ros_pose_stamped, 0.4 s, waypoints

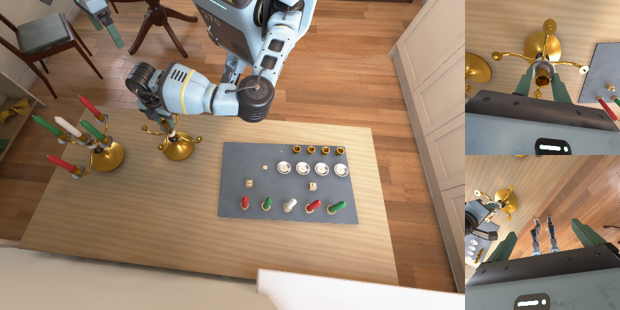R 489 -93 405, 0 0 -100, 0 -100 0, 110. L 528 131 188, 1 1 -100, -44 90 0, 38. Base. Camera 659 614 837, -29 -31 -91, -69 72 -3
right_pose: {position: {x: 0.4895, y: -0.0929, z: 0.4048}, orientation: {x: -1.000, y: 0.000, z: -0.001, w: 0.001}}
right_gripper: {position: 0.1100}
left_pose: {position: {x: 0.5284, y: 0.1310, z: 0.1882}, orientation: {x: -0.228, y: 0.974, z: 0.002, w: 0.007}}
left_gripper: {position: 0.0376}
base: {forward: 0.0000, left: 0.0000, turn_left: 0.000}

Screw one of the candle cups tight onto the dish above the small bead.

right_pose: {position: {x: 0.4895, y: -0.0930, z: 0.4043}, orientation: {x: -1.000, y: 0.000, z: -0.001, w: 0.001}}
left_pose: {position: {x: 0.5285, y: 0.1308, z: 0.1877}, orientation: {x: -0.620, y: 0.784, z: 0.000, w: 0.006}}
